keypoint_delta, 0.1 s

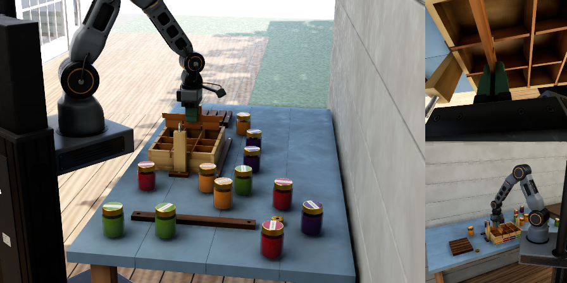R -63 578 1811, 0 100 0, -15 0 -99, 3. Base. Camera 1492, 0 34 94, 100 -1 0

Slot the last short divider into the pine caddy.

R500502501499500496501500504 B500500500
